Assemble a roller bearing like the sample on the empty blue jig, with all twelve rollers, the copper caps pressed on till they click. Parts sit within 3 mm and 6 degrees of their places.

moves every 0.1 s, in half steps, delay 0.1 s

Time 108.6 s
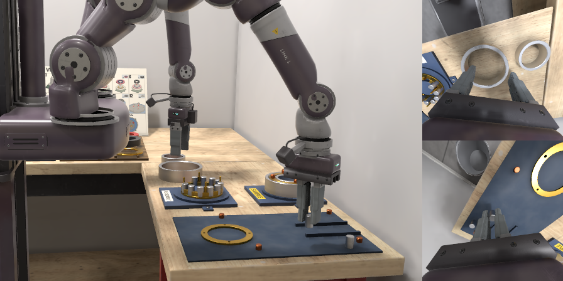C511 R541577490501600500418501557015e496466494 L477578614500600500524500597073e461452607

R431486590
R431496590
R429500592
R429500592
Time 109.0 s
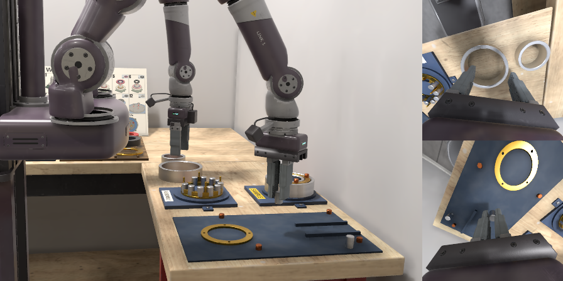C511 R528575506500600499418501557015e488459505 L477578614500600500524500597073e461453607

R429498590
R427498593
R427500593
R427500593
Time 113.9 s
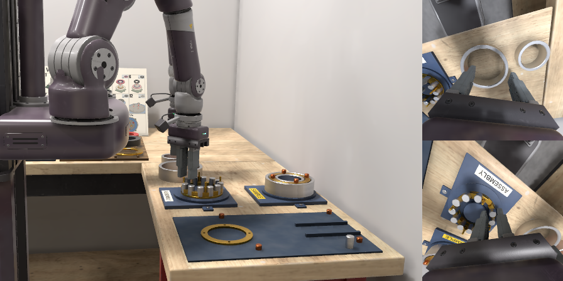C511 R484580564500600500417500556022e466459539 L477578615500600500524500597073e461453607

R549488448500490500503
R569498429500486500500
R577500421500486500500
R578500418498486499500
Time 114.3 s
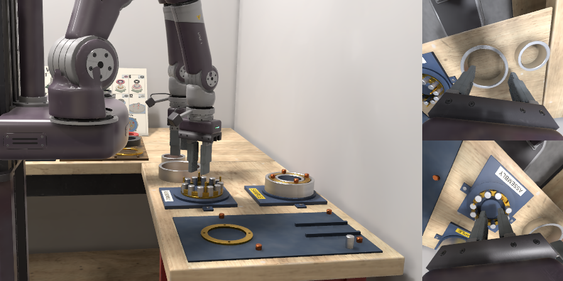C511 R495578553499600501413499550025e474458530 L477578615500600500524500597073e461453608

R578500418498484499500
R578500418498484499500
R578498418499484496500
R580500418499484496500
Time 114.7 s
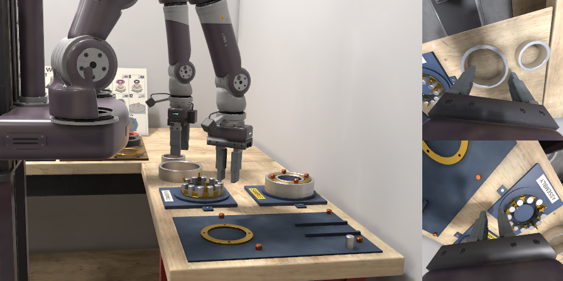C511 R512578536499600501408499540025e484459520 L477578614500600500524500597073e461453607

R580500418498484499503
R577498416498486499500
R578498418498486499500
R578500418498484499500
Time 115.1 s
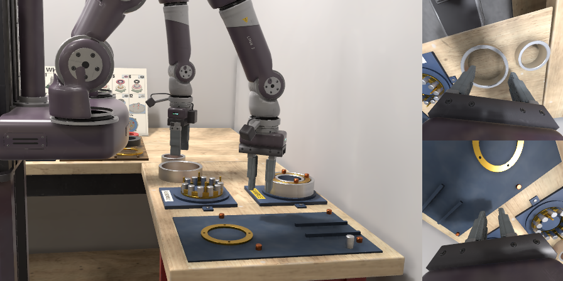C511 R529578519499600501404499530028e492464509 L478578614500600500524500597073e461452607

R576500419498484499500
R577498421499484496500
R579498420499484496500
R577502421498486499500
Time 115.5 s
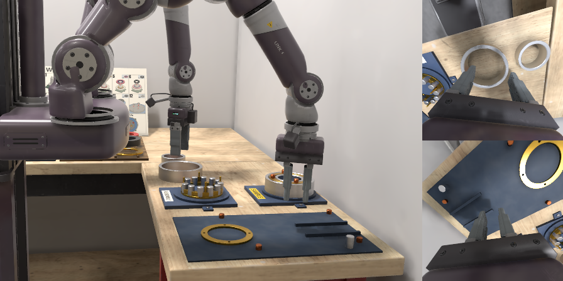C511 R546578503499600501402499518028e500470499 L477578614500600500524500597073e461452607

R575506421498486499500
R565520433499488498500
R552534445499492498500
R535536463
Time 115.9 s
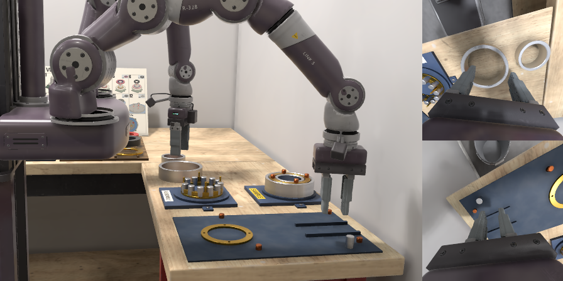C511 R561581488499600501400499509028e507483491 L478578614500600500524500597073e461452607

R517526480
R506512492
hold
hold
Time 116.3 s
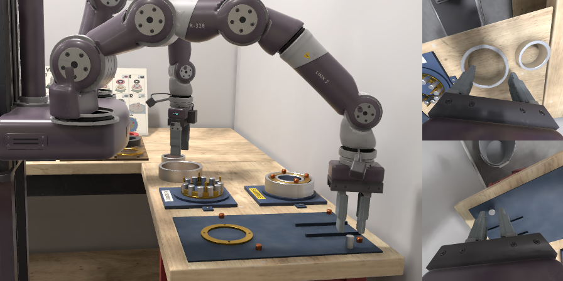C511 R565585484499600501400499508028e509487490 L477578614500600500524500597073e461452607

hold
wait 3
R499498502
hold
R499498502
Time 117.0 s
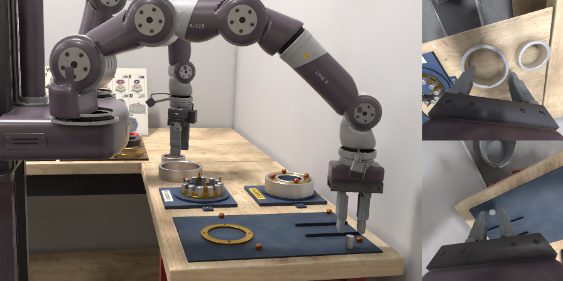C511 R565586484500600500400500508028e509487490 L477578614500600500524500597073e461452607

hold
hold
R498510499
R498520499
R498522499498500499500
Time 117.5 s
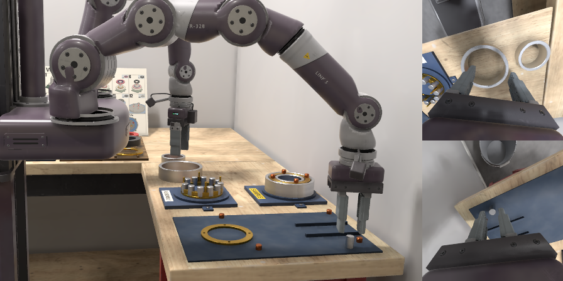C511 R565588484499600501400499508028e510489490 L477578614500600500524500597073e461452607

R499518498
R498510501
R498502501
hold
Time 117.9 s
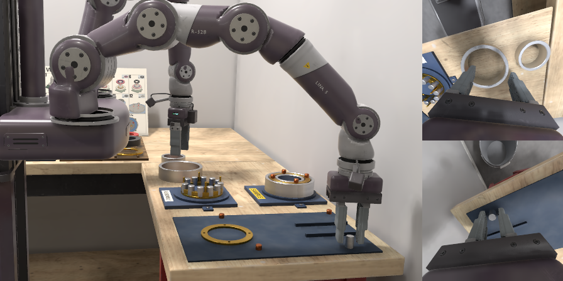C511 R565591484500600499400500508028e510491490 L477578614500600500524500597073e461452607

R498498501500500500482
hold
hold
hold
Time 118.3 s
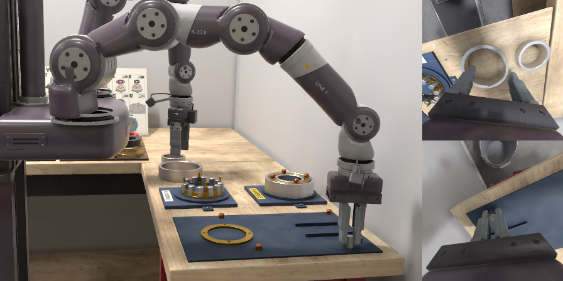C511 R565591484500600499400500508015e510491490 L477578614500600500524500597073e461452607

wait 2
R498480501
R496462501
R483436513
R467424529
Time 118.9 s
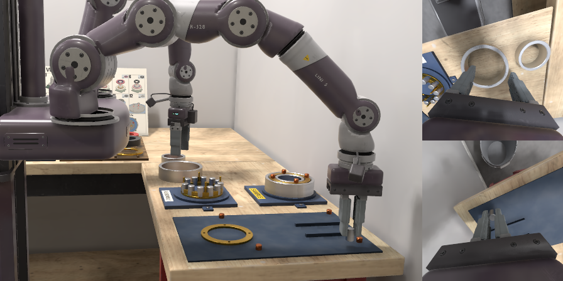C511 R564584485500600499400501508015e508484491 L478578614500600500524500597073e461452607

R445438548
R428466565
R418486575
R416496575
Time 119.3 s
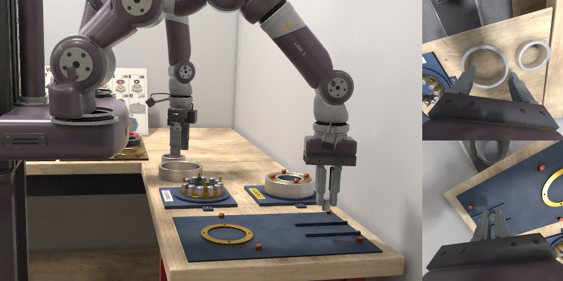C511 R550575497501600499400501508015e500469498 L477578614500600500524500597073e461452607

R414498576
R416500575502500501500
R416500575
R416500575
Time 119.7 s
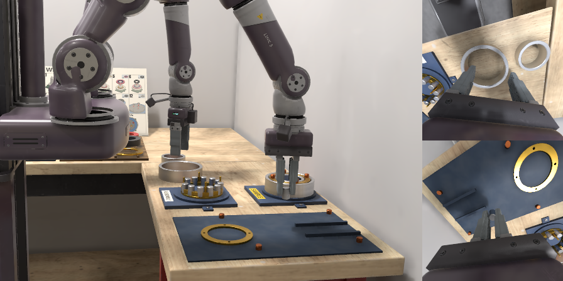C511 R533575513501600499400501508015e491462507 L477578614500600500524500597073e461452607

R414500576
R414500576
R414500576
R414498576
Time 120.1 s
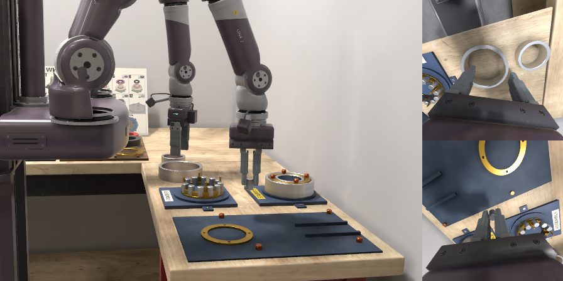C511 R515575529501600499400501508015e482457517 L477578614500600500524500597073e461453607

R414500576
R414500576
R414500576
R415500573
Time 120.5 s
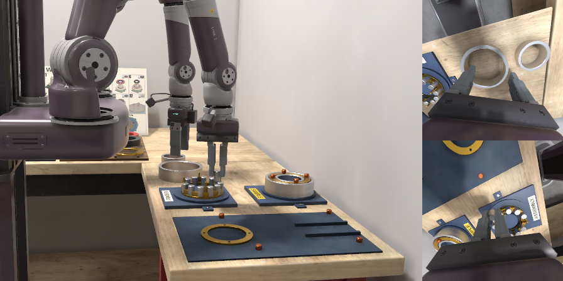C511 R497575545501600499400501508015e472455527 L477578614500600500524500597073e461453607

R421500570503498503500
R432500558
R450500542
R469502524
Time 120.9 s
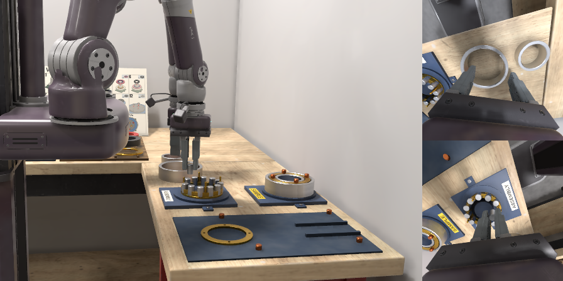C511 R484575557501600499400501507015e464455534 L477578615500600500524500597073e461453607

R484504511
R495504504
R498504499
hold
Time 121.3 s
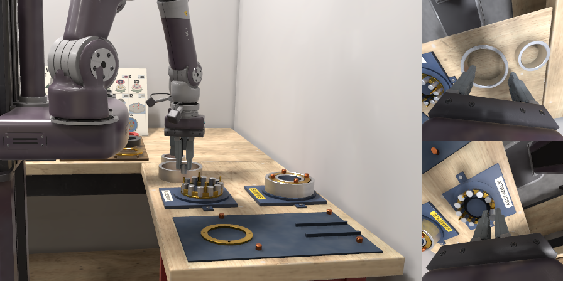C511 R482576559500600500400500507015e464456536 L477578614500600500524500597073e461453607

R499502498
hold
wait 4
R497498497
hold
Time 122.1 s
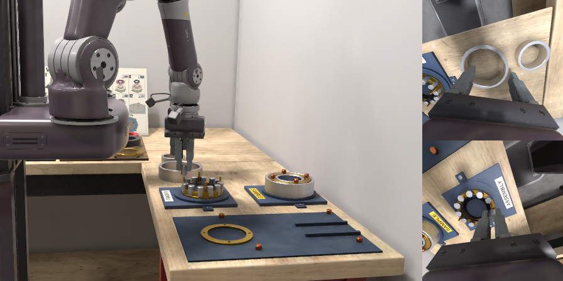C511 R482577558500600500400500507015e464456536 L477578615500600500524500597073e461453607

hold
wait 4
R499512496500504500500
R499526496502506499500
R499536498
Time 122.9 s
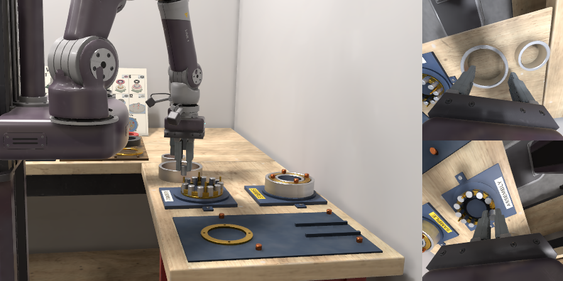C511 R482579558500600500400500509015e465458537 L477578614500600500524500597073e461453607

R500536500
R499530498
R499522498
R498510499
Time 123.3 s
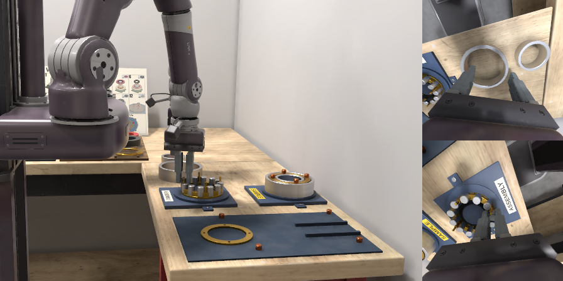C511 R482586558500600500401500510015e468463540 L477578615500600500524500597073e461453607

hold
hold
R497502497500500500510 L502500485
R499502496498500501507 L505506474
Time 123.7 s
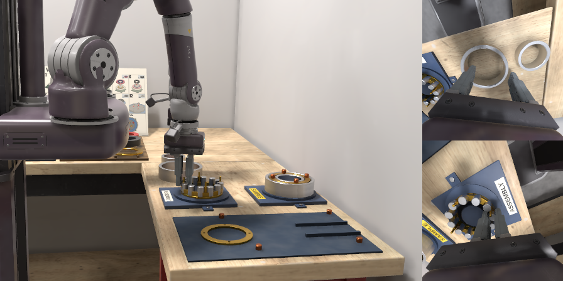C511 R482587558500600501401500510020e468463540 L478578614500600500524500597073e461453607

R499500498 L504524472500502500500
L504538478
L500536487
L499526496
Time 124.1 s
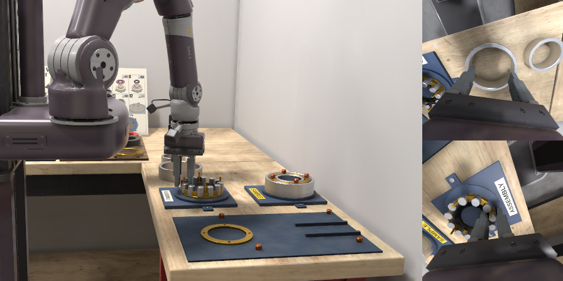C511 R482587558500600500401500510022e468464541 L479585609499600500525500597073e467458605

L499516498e504518501
Re503498503 L498510499e496512499
Le497506497
L499500498502500499521
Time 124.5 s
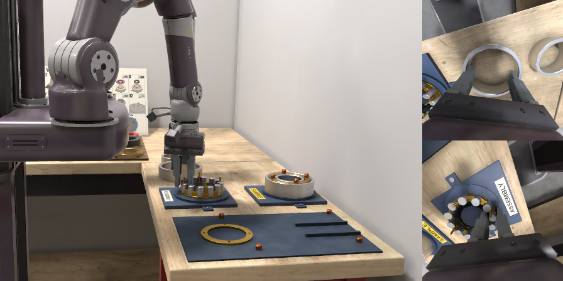C511 R482587558500600500401500510022e468463541 L479588609500600500525500597073e468461605

Le498500499
Re501500502 L498498499500498500500e491502497
hold
hold
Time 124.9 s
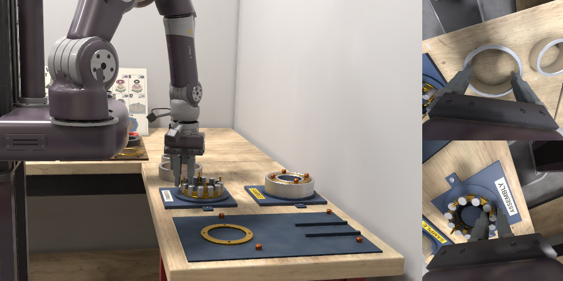C511 R482587558500600500401500510022e469463541 L479588609500600500525500597088e467461605

hold
hold
L499498498
hold
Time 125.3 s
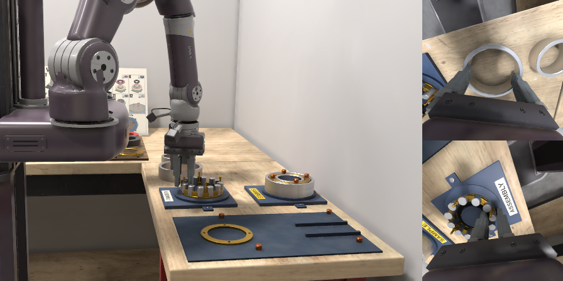C511 R482587558500600500401500510022e468463541 L479588609500600500524500597088e467461605

hold
hold
hold
R498484499
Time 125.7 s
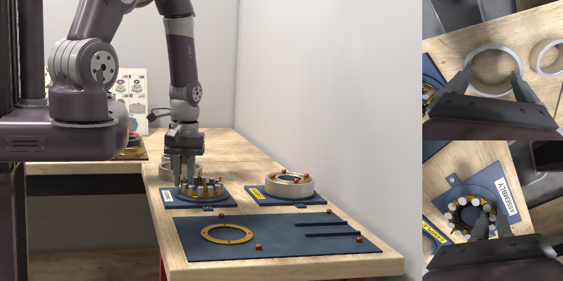C511 R482587558500600500401500510022e469463541 L479588609500600500524500597088e467461605

R498470499 L499496498
R498458499 L499480498
R502454491502502499504 L499460496
R512468463500510500500 L502430485
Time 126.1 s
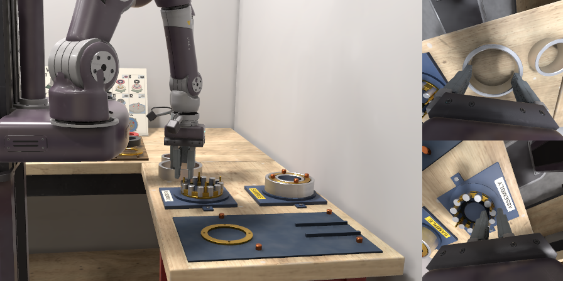C511 R482579558500600500401500511026e466457537 L479585609500600500524500597088e465458604

R523488431500520500504 L507412467
R533498409500528500500 L519428436500504500500
R540498396500530500504 L526458407500508500500
R543498393499532498500 L531480393500510500500
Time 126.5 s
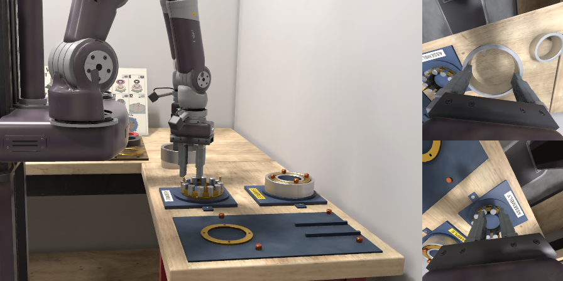C511 R489577541500600501404499528034e471454526 L482572597499600500527500596088e457449594

R541500392498532499505 L532490390499510498500
R539500394498532499500 L532494390499510498500
R539498394498532499504 L531494393500510500500
R539498394498534499500 L529494400498510501500
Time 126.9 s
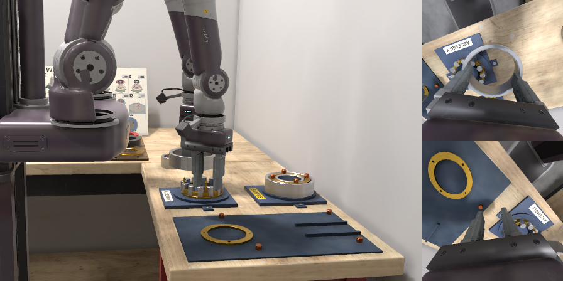C511 R498577519500600501413499550043e477454512 L490571574499600501534499594088e460451580

R539502394498532499500 L526494411498508499500
R533514407498524499500 L517496439499506498500
R527524423498518499500 L509498462499504498500
R516526449498510501500 L505500482
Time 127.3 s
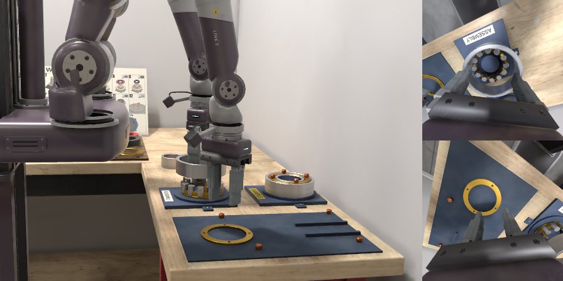C511 R506581498500600501425499566043e483456499 L495572559500600501538499592088e462453572

R510522472498504499503 L501500496
R505514490498502499500 L499498502
R499508498 L497496503
R498506501 L498496501
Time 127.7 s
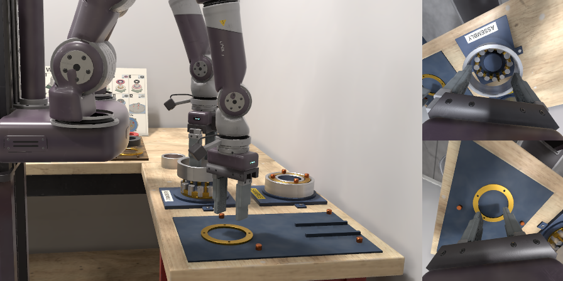C511 R507584496500600501426500567046e486460497 L495573559500600500538500592088e462454572

R498504501
R498502501
hold
hold
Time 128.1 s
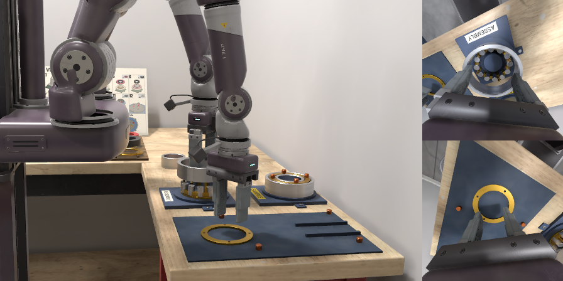C511 R507585496500600500426500567046e487460497 L495573559500600500538500592088e462454572

hold
hold
hold
R497498503
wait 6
L497496503
L497498503
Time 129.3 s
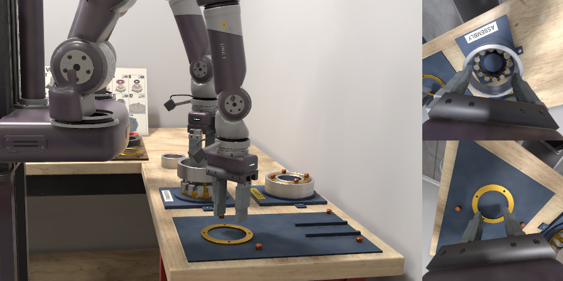C511 R507585496500600500426500567046e487460497 L495573559500600500538500592088e463454572

L497506503498500501500
L498512501
L498514501
L498514501
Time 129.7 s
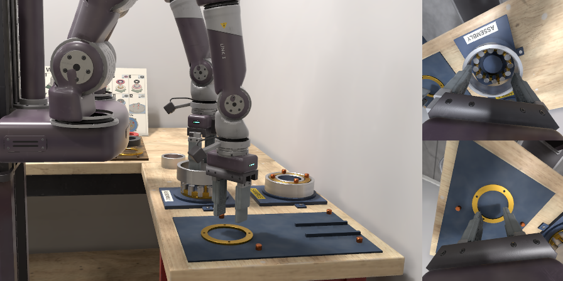C511 R507585497500600500426500567046e487460497 L495576559500600499538501592088e465456571

L496518501
L496522501
L499518502
L499514502
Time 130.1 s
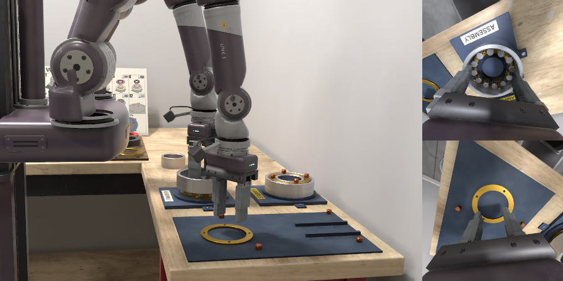C511 R507585496500600500426500567046e487460497 L495582559500600499538501592088e468460570

L498508501
L498502501
hold
hold
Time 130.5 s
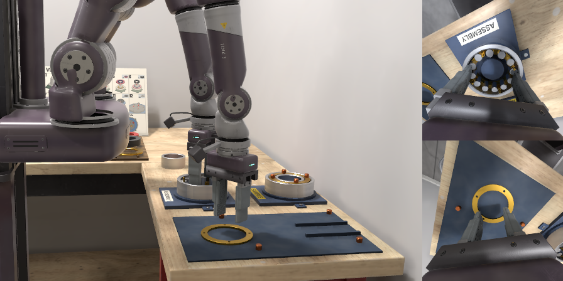C511 R507585496500600500426500567046e487460497 L495584559500600500538500592088e469462569

hold
R493514498 L496496501500500500492
R488530495
R489536497
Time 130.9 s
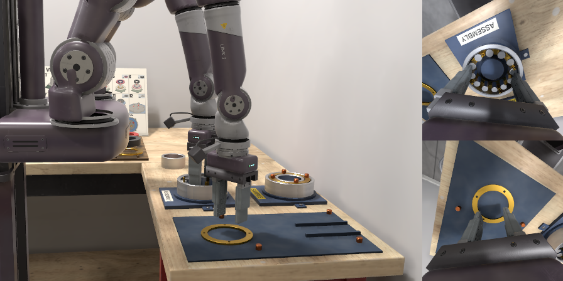C511 R506587496500600500426500567046e489463496 L495584559500600500538500592080e468461569

R496530499 L498500501
R498522501
R498512501
R499504502
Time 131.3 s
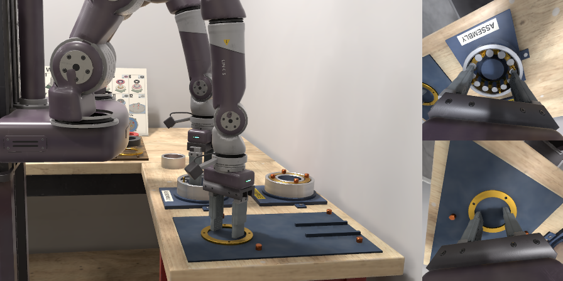C511 R505593496500600500426500567046e492468496 L495584559500600500538500592080e469462569

R499500502499500498522
R498498501
R498498501500498500500
hold
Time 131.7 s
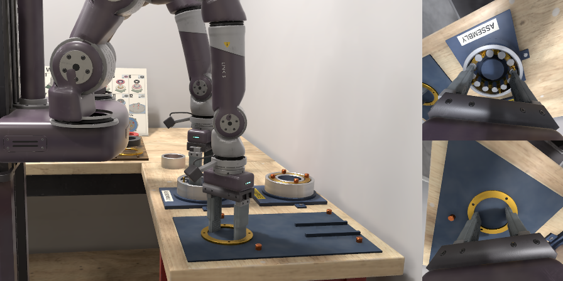C511 R506594496501600500426500567057e492468496 L495584559500600500538500592080e469462569

hold
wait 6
L497498503
hold
hold
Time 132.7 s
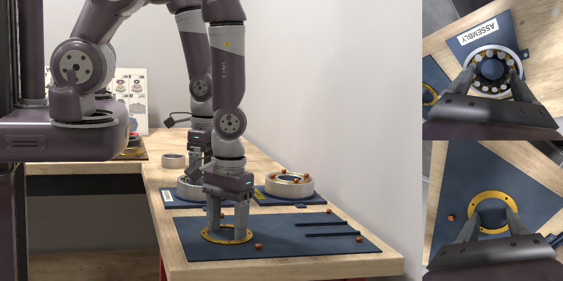C511 R506594496501600500425500566058e492468496 L495584559500600500538500592080e469462570

hold
R498482501 L498476501
R497462503 L496458507500500500493
R496434514 L489466539
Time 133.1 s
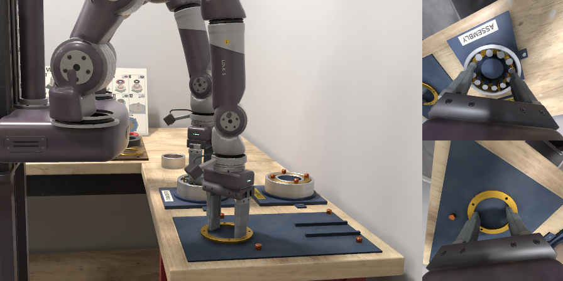C511 R505590496500600500425500566058e489465496 L494579560500600500538500592080e466458571

R493418531 L478486573500500500484
R486434565500498500500 L473498598
R480466596500496500500 L470500609500500500491
R481486610500494500500 L469500612
